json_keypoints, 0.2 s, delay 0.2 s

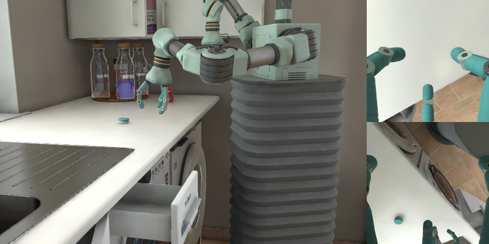R 282 -116 1222, 0 0 -100, 0 100 0, 142, tips 0 -82 147, 71 41 147, -71 41 147. L 544 97 1096, 18 -12 -98, -49 -87 2, 72, tips 0 44 147, 38 -22 147, -38 -22 146. Camera 619 1437 1309, -13 -97 -20, -99 14 -1
{"right": {"points": [282.7, -115.9, 1342.4, 282.5, -196.9, 1222.4, 282.3, -34.8, 1222.5], "thumb": [0.0, -81.8, 146.7], "index": [70.7, 40.8, 146.7], "middle": [-70.7, 40.8, 146.7]}, "left": {"points": [521.8, 111.9, 1212.8, 521.1, 57.4, 1096.4, 566.5, 137.3, 1095.0], "thumb": [0.0, 44.2, 146.8], "index": [37.9, -21.8, 146.7], "middle": [-38.1, -21.8, 146.5]}}

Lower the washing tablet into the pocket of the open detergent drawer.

{"right": {"points": [282.8, -118.0, 1342.5, 282.5, -199.0, 1222.6, 282.5, -36.9, 1222.5]}, "left": {"points": [585.4, 17.2, 1214.4, 578.8, -27.7, 1094.1, 637.4, 43.1, 1099.8], "thumb": [0.0, 44.0, 146.8], "index": [38.6, -21.7, 146.9], "middle": [-38.2, -22.2, 147.0]}}
